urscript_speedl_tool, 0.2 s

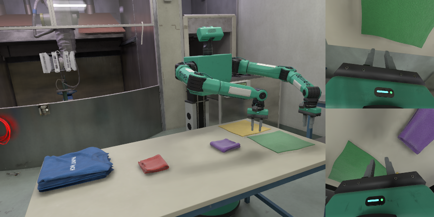R 526 466 1239, -5 100 0, -92 -5 38, 30. L 865 486 1288, -1 100 3, -33 -3 94, 30. Base. Camera 1383, -2 23 97, 100 7 0

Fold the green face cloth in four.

speedl(in_tool([0.024, -0.103, 0.016, 0.05, -0.05, 0.61]), a=5) # right
rq_move(185) # right
speedl(in_tool([0.028, -0.041, 0.038, -0.05, 0.00, 0.03]), a=5) # left
rq_move(186) # left
set_base([0.000, 0.000, 0.00])
